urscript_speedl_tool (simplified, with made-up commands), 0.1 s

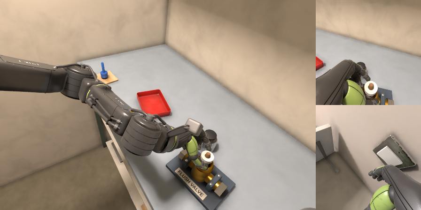R 283 147 103, 61 7 79, 78 -25 -58, 96, tips 15 -12 123, 21 106 124, 4 106 125, -13 107 122, -28 104 102. L 153 422 270, 62 74 -25, -36 0 -93, 29, tips 15 -14 124, 16 -72 125, 6 -43 73, -10 -40 65, -22 -39 58. Camera 1359, 4 67 74, 100 -6 0

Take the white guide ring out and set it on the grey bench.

right: speedl(in_tool([0.000, 0.000, 0.000, 0.00, 0.00, 0.00]), a=5)
right: rq_move(0)
right: set_thumb([0.000, 0.000, 0.000])
right: set_index([0.000, 0.000, 0.000])
right: set_middle([0.000, 0.000, 0.000])
right: set_ring([0.000, 0.000, 0.000])
right: set_little([0.000, 0.000, 0.000])
left: speedl(in_tool([0.000, 0.000, 0.000, 0.00, 0.00, 0.00]), a=5)
left: rq_move(192)
left: set_thumb([0.002, -0.048, 0.004])
left: set_index([0.001, 0.043, 0.001])
left: set_middle([0.000, 0.000, 0.000])
left: set_ring([0.000, 0.000, 0.000])
left: set_little([0.000, 0.000, 0.000])
